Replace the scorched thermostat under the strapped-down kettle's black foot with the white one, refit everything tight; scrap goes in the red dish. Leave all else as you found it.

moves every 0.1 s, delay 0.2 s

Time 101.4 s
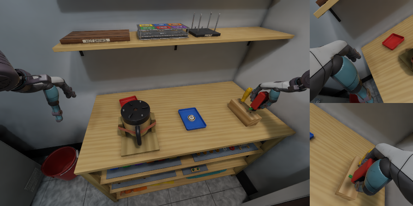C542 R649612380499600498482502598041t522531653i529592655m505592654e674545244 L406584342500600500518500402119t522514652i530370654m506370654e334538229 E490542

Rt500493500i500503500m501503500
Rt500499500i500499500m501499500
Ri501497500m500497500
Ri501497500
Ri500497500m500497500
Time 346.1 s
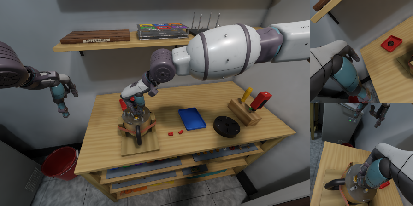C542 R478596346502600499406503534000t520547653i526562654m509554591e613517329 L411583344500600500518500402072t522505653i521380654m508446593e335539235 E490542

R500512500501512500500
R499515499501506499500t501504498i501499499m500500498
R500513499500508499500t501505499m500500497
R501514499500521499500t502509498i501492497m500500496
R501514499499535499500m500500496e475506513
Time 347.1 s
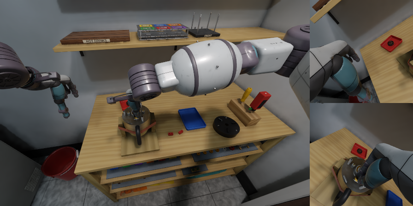C542 R478599346499600498475502597000t518548653i526562654m509554585e599527337 L411584344500600500518500402072t522505653i521380654m508446593e335539236 E490542

R499514497499547498500e441480511
R499514497499547498500t504510498i500492497m500501498e442462506
R498513497500546497500e440453500
R498508498499533497500e454455495
R499500499499515498500e473461492 Le500497499
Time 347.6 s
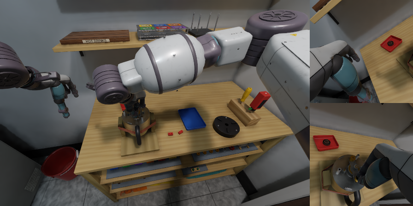C542 R478599346497600499556503583000t518548653i526562654m509554580e573518343 L411583344500600500518500402072t522505653i521380654m508446593e335538235 E490542

R500495499499501499500e490475493
R500493500500492499500m500501499e500484495
R500495500500479499500t503502500i499503501m500500503e513490496
R500496500500464500500m500499507e527490494
R501500500499456501500m500499509e540502495
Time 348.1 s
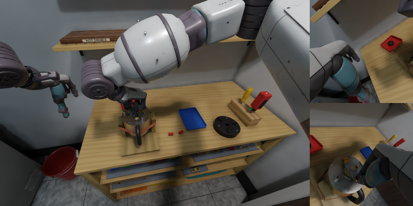C542 R479597345499600499574502567000t518548654i526561654m509555579e562501339 L411583344500600500518500402072t522505653i521380654m508446593e335538235 E490542

R501500501500453501500t503504499i500499500m500499508
R501501501500453501500i501497499m500500505
R500500501500452501500t503505499e554505488
R500500500499452501500m500500499
R500500500499453501500i500496499m500500498e552510485
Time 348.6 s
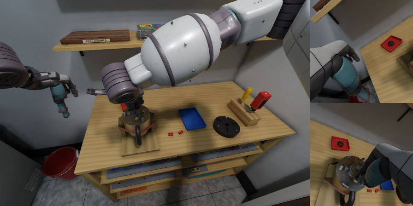C542 R478597345501600498510502599000t519549653i525565655m509554590e581501336 L411583344500600500518500402072t522505653i521380654m508446593e335538235 E490542

R500500500499454502500i500496499m500500497e546508484
R500500501499456502500t502503499i500497499
R500504501499466502500t502501499i500499499m500500501
R500510502500482502500t502500499i500501500m500500503e512506496
R500515500499497501500m500500504e503509502
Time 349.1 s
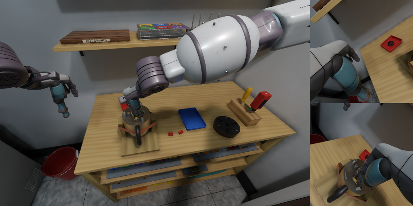C542 R478597345503600499434503575000t519550654i525565655m509554588e603504330 L411583344500600500518500402072t522505653i521380654m508446593e335538235 E490542

R500513500499507501500t502506499i501496499e497509504
R501513499499519500500t503509498i502492498m500500498
R502514499499533499500t503510497m500500496
R501514499499543499500i501491497e467510518
R500514498500547499500t503509498m500500496e456506520
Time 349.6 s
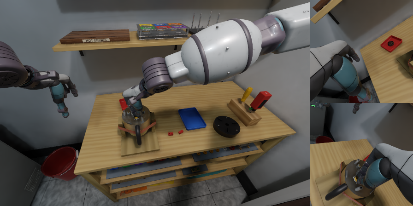C542 R478598346501600499431502573000t518548653i526563655m509554591e605505330 L411583344500600500518500402072t522505653i521380654m508446593e335538235 E490542

R500514498500548499500i500491497m500500496e447504520
R500513498499548498500e445504519
R500513498499547498500m500500496e443501515
R500514498500547498500e444501513
R500513498500548498500m500500496e447504510
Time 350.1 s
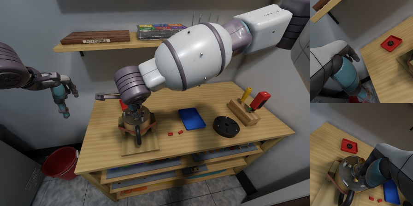C542 R478599346499600498505502600000t517549653i525563655m509554584e585507338 L411583345500600500518500402072t522505653i521380654m508446593e335538236 E490542

R499514498499548498500e452503508
R499509498499537498500m500501498e461493502 Le500501500
R499501499499519498500e478488498
R499496499500503499500
R499493499500494499500m500501499
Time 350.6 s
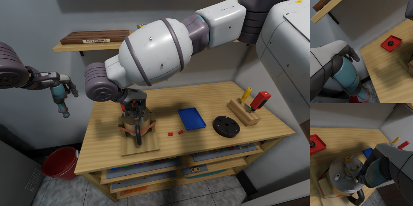C542 R479599345498600499575502567000t517551653i525563655m509554580e563503340 L411583344500600500518500402072t522505653i521380654m508446593e335538235 E490542

R499493500500480500500
R500497500500462500500t504501500i500502500m500499504e529493495
R501500500500449501500m500499508e547501494
R501499501500444501500t504505499i500498499m500499510
R502502501499443501500t504509498i501492498m500500503
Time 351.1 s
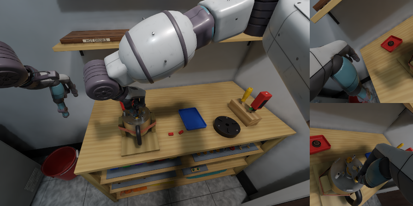C542 R478597345500600498557501582000t517550653i525563655m509556579e567500338 L411583344500600500518500402072t522505653i521380654m508446593e335538235 E490542

R501499502499443501500t504508498m500500497e564508484
R500500501500446502500t504504499i501495499m500500496e559507482
R499499500500450502500t503501500i500499500m500500498
R500499500499454502500t503500500i500501500m500500503e540505484
R500501501499460502500m500500506
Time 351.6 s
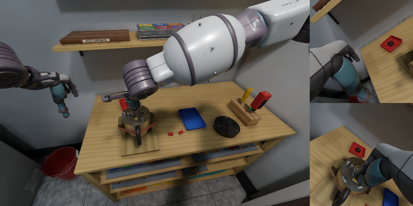C542 R478597345503600498462503592000t518550653i525564655m509555584e595502332 L411583344500600500518500402072t522505653i521380654m508446593e335538235 E490542

R500500502499466502500t503503499i501498500
R500500501499469501500t503504498i501496499m500500502
R499500501499470501500m500500498e504498497
R499500501499471501500t502502499i500499499m500500498
R498499501499472501500i500501500m500500501e508527505
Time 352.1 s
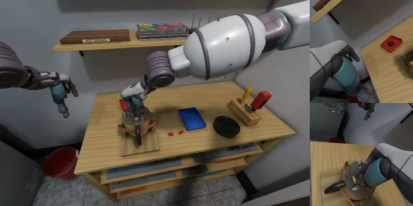C542 R478597345503600500411503546000t519550653i526565655m509554589e608503327 L411583344500600500518500402072t522505653i521380654m508446593e335538235 E490542

R499500500499472501500e509549509
R500501500498476501500t502503499e508547508
R501502500498487501500m500500501
Rm500500501
R500501498
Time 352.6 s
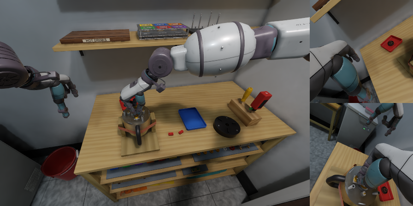C542 R478597345502600500400502499000t519547653i526563655m509554589e611517329 L411583344500600500518500402072t522505653i521380654m508446593e335538235 E490542

Rt501504499
R500501500500500500500m500500499
R500501501
Rt501503499
hold
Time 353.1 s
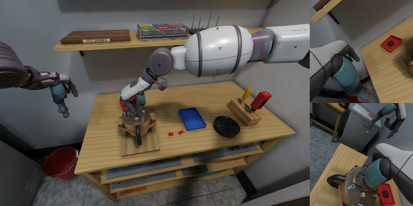C542 R478596345502600500400502495000t519547653i526562654m509554590e611519330 L411583344500600500518500402072t522505653i521380654m508446593e335538235 E490542

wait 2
Rm500500499
hold
Rm500500499
hold
Ri500503501
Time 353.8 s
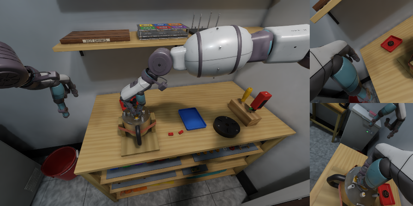C542 R478597345502600500400502495000t519547653i526562654m509554588e611519330 L411583344500600500518500402072t522505653i521380654m508446593e335538235 E490542

R500500500500503500500
R501501500500514499500
R501501500500524499500t501503499m500500499
R500499499501529500500t501503499i500500499m500500498e501482496
R501500499501530500500t501506498i501496498m500500497e503502499 Le500501500
R501501499501531500500t501503499i500499499m500500497e503524503
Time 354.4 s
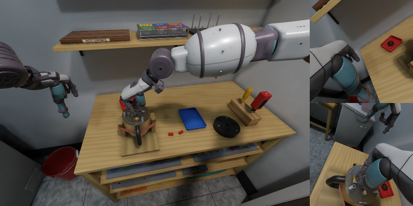C542 R478597345503600499401503513000t520548652i526565655m509554588e612515328 L411583344500600500518500402072t522505653i521380654m508446593e335538235 E490542

R501503501501528500500t501503499i500502500e503535506 Le500497499
R500508501501517500500t501503499m500501500e502533505
R500512501501507500500m500500501e500521503
R500515499500506500500t501503499
R501513499500513499500t501504499i500498499
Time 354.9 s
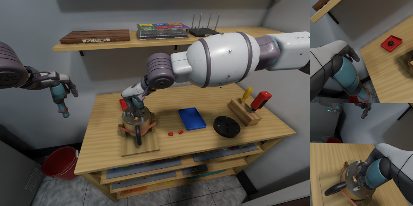C542 R478598346502600499418502557000t519547652i527562654m509555584e613524330 L411583344500600500518500402072t522505653i521380654m508446593e335538235 E490542

R501514499500527499500t502509498i501494498m500500499
R501514499499539499500m500500497e472508515
R501514498499546499500m500500496e462506519
R501514497500548498500t503509498i500494497m500500496e453506521
R500514497500549498500m500501497e446503521
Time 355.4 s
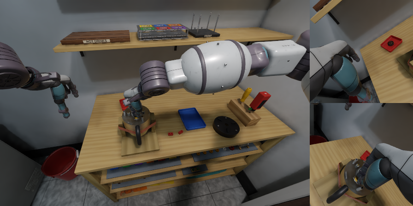C542 R478599347500600499444501583000t518547652i527561654m509555584e607528334 L411583345500600500518500402072t522505653i521380654m508446593e335538235 E490542

R500514497500549498500t504509498m500501497e441500519
R500514497499549498500i500493497e441493516
R499514497499549498500t504509498e438470510
R499514497499549498500e434448502
R499512498500546497500e443457499
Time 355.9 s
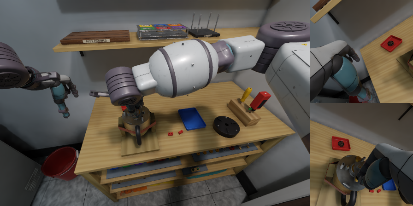C542 R478599346498600499527502596000t518548652i526562654m509556579e583525342 L411583344500600500518500402072t522505653i521380654m508446593e335538235 E490542

R499505498499530497500e465480499
R499498499499512498500
R500494499499498499500
R499492499500488500500t504509498i501491497
R499494499500470500500t504506499i500501500m500500502e520490495
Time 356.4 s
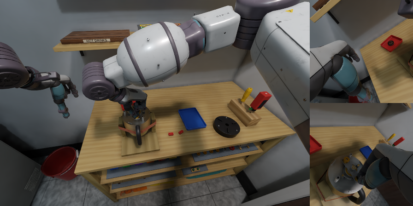C542 R479599345499600499578501563000t518549653i525562654m509556579e564508341 L411583344500600500518500402072t522505653i521380654m508446593e335538235 E490542

R500498500500454500500t504507499i500501500m500499505e536489492
R501500501499445500500t504506499m500499507
R502501501499443500500t503505499i500501500m500499507e557498487
R502501501499443501500t503504500i499502501m500500506
R501500501499444502500m500500505e563505481
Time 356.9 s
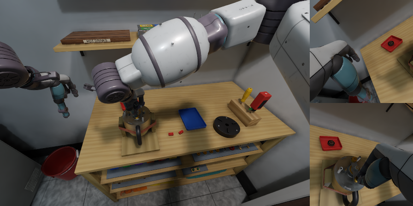C542 R478597345501600498530501595000t518548653i526562654m509555583e577505339 L411583344500600500518500402072t522505653i521380654m508446593e335538235 E490542

R500499501500448502500t503503500
R500499501500452502500i500501500m500500503e544507483
R500501500499457501500t503501499i500501500
R500500501499463502500m500500502e523499488
R500502500498467502500
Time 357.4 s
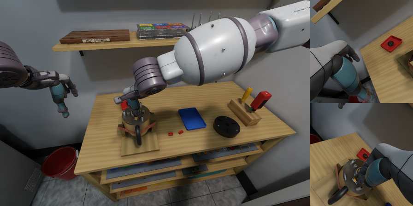C542 R478597345503600499440502580000t519549654i525564655m509554591e603506331 L411583344500600500518500402072t522505653i521380654m508446593e335538235 E490542

R499500501498469501500t502503499
R499497501499470501500i500502500
R499499501499471501500e505518503
R499500501499471501500m500500499e507539507
R499501501499473501500e507547508
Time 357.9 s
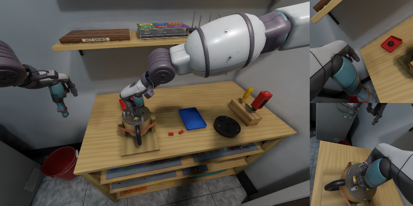C542 R478596345503600500405503531000t519548653i526563655m509554592e609505327 L411582344500600500518500402072t522505653i521380654m508446593e335537235 E490542

R501503500499482501500
R500499501
R500500499499499500500t502503499
hold
hold
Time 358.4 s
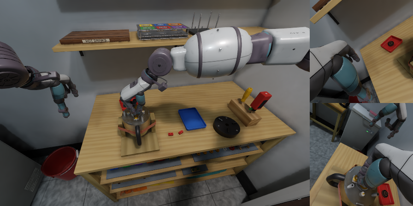C542 R478597345502600501400502495000t519547653i526562654m509554592e611521330 L411583344500600500518500402072t522505653i521380654m508446593e335538234 E490542

R500501501
Ri500503500m500500499
hold
Rt502503499m500500499
Ri500503501m500500499
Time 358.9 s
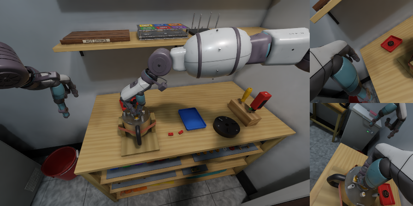C542 R478597345502600500400502495000t519547653i526562654m509554591e611521330 L411583344500600500518500402072t522505653i521380654m508446593e335538235 E490542

hold
R499499507m500500499
R497497517t502503499i501500499m500500498
R495497528t502503499m500500497
R493499536m500500497
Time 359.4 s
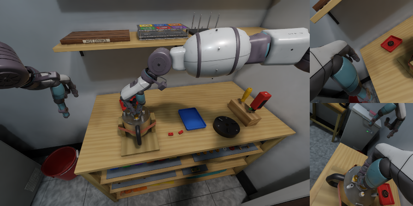C542 R477597347502600500400502495000t519548652i526564655m509554590e611521330 L411583344500600500518500402072t522505653i521380654m508446593e335538235 E490542

R494501536500501500500i500502500
R495501529e489503506
R497500516
R499500506m500500499
Rt501503499
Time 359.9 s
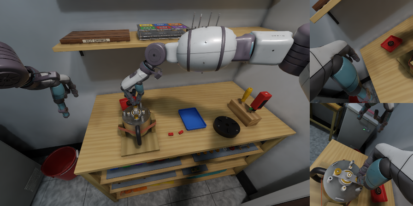C542 R474596363502600499400502496000t519547653i527562654m509554587e606525333 L411583344500600500518500402072t522505653i521380654m508446593e335537235 E490542

Ri500503500
hold
hold
R499500500
R499499499
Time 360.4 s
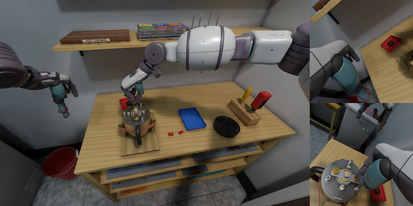C542 R474596364502600500400502496000t519547652i527562654m509554586e605524334 L411583344500600500518500402072t522505653i521380654m508446593e335538235 E490542

Rt501503499
hold
Ri500504500
hold
R500500500500501500500
R500500500500505500500
R501502500500508500500
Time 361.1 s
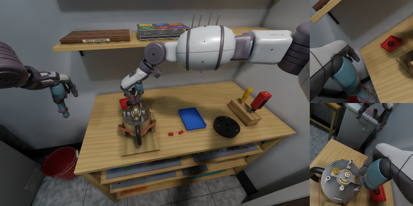C542 R474596363502600500400502496000t519547652i527562654m509554586e605524334 L411583344500600500518500402072t522505653i521380654m508446593e335538235 E490542

R501509500t501502499
R501515500500503500500
R500515500500506500500e499498500
R501514500500512500500
R502514500500520499500
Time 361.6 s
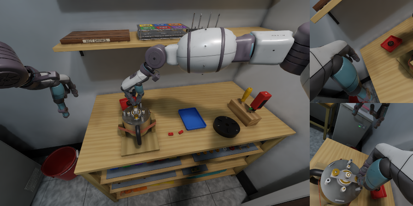C542 R474598364501600500400501505000t519546652i528560654m509554586e606524334 L411583344500600500518500402072t522505653i521380654m508446593e335538235 E490542

R503514501500527499500t501505499i499506501e502488497
R502514500500530499500t502510498i500502500m500500498e504504499
R502515500499532499500i499501500m500500496e503528503
R503515500499536498500t503511498e501543506
R503514501500539498500i499501500m500500496e494537508
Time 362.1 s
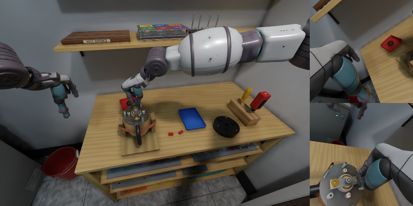C542 R474599364500600499411500545000t518546653i527558653m509554585e607519333 L411584345500600500518500402072t522505653i521380654m508446593e335538236 E490542

R503514501500542498500m500501497e483520510
R503514500500545498500t503509498i499501500m500501499e470508514
R503514500499549498500m500500502e460504517
R503514499499552498500t503508499m500500504e452505518
R503515499499554497500t504508499m500499504e445506518
